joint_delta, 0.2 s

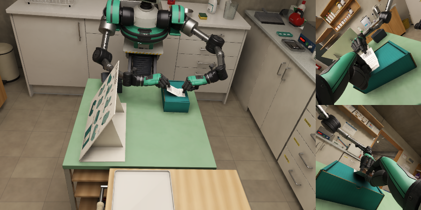R joints 57 10 -43 68 117 -54 -73, 559 136 903, -2 77 -63, 9 63 77, 0, tips 15 44 123, 16 59 125, 7 45 62, -10 43 56, -22 42 51. L joints 77 54 -65 67 134 -79 -86, 563 241 882, 2 -38 -92, -1 92 -38, 0, tips 21 -45 81, 16 -53 126, 6 -43 74, -10 -40 66, -22 -39 59. Torso joints 193. Base. Camera 1763 -23 1683, -80 8 -60, 3 100 9

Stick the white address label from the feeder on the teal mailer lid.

R497592471628466575604506t500487500i499509500m500500502r500499501l500499502 L498501498500497502499500t500500500i501504499m500500500l500500500 B500500500
